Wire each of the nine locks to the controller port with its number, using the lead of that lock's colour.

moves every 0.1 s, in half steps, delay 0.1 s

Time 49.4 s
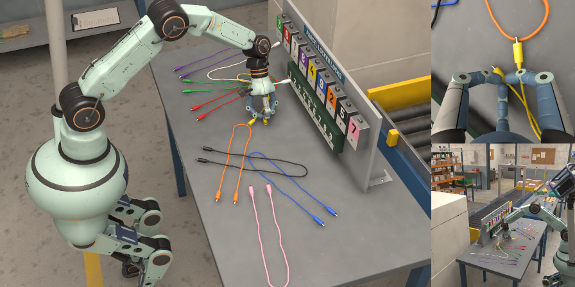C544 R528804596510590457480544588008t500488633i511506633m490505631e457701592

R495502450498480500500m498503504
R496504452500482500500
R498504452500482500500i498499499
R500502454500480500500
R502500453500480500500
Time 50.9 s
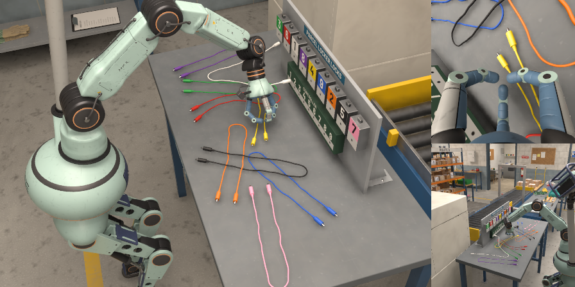C544 R528797585517582445476557578017t500484633i514508632m486508633e453695590

R500498514
hold
hold
hold
R499504476i501501501
R498508454
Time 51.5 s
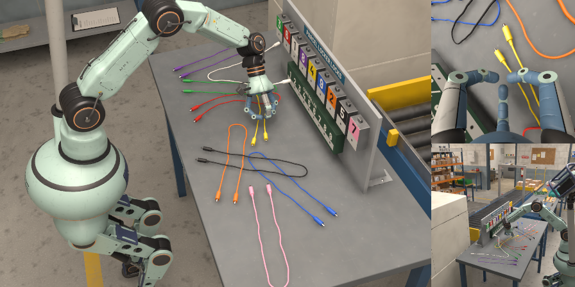C544 R528796587517582445477558578017t500484633i514508632m486508633e453696591

R497512450
R499514460
R500516470
R499516480
R500516486
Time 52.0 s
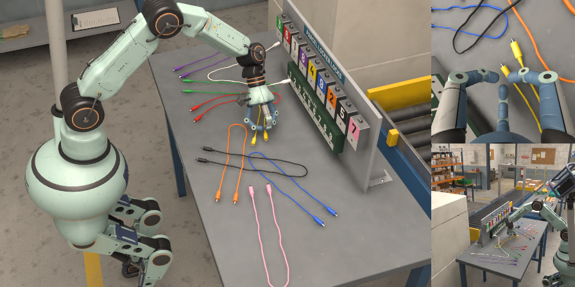C544 R528800576517582445477558578017t500484633i515508633m486508633e454695586

R501514492
R499512496
R502510498
R510504499
R518502500502500500500
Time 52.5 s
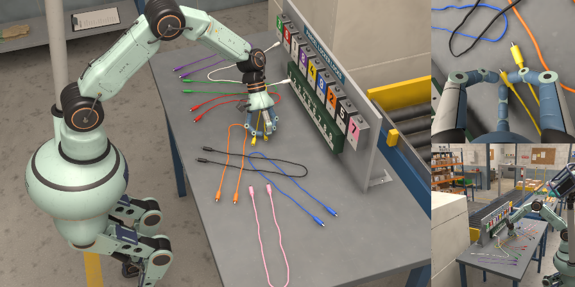C544 R528803574517582445477558578017t500484633i515508633m486508633e455696586

R526500501
R529500502
R526500501
R520498501i499500500
R510488503
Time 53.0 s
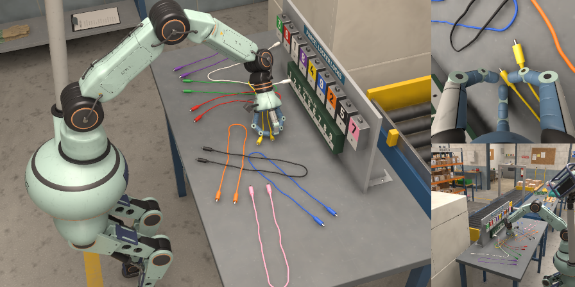C544 R534803574516582445477557579017t500484633i515508633m486508633e458700586

R501476506
R496472517
R495474527
R494482533
R491488538
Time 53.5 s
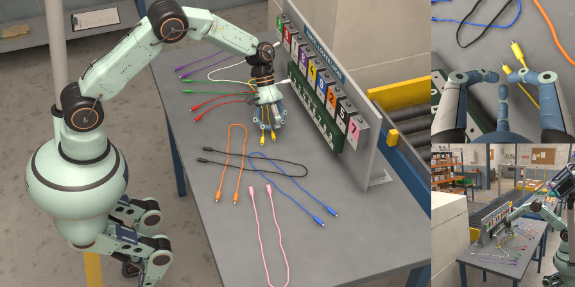C544 R535798577517582446477557579017t500484633i514508633m486508633e457698587

R492496533
R493500525
R496502513
R499500504
hold
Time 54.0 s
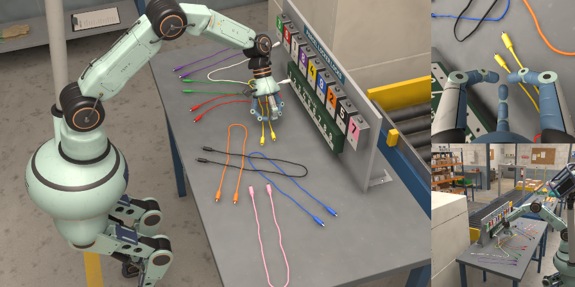C544 R533796585517582445477557579017t500484633i514508633m486508633e456698590

hold
R503502492502514500500
R502504484504530499500
R501506480504536501500
R501510480504536501500
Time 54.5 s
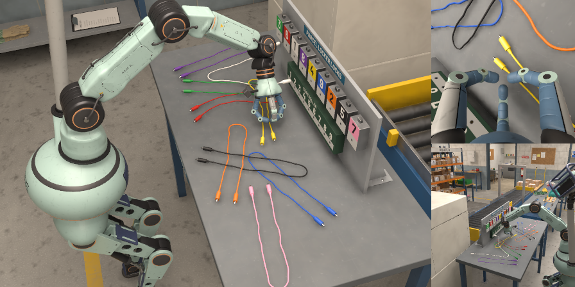C544 R533797583509583445488556582017t500484633i514508633m486508633e458700589

R502512482504536499500
R502516484504536499500
R502516488504532499500
R501518490504530501500
R499516492504528501500
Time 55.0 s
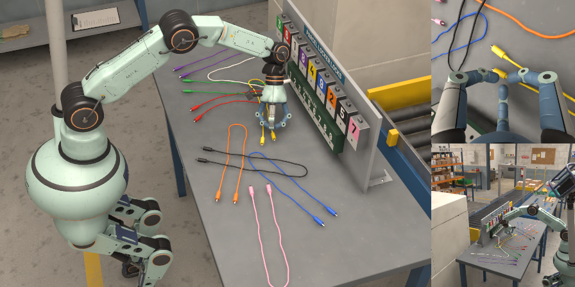C544 R533801579491585449516552584017t500484633i514508633m486508633e464708587

R501516494504526499500
R501516496504522499500
R499514496502516500500
R500512498502508500500
R500508498500500500500
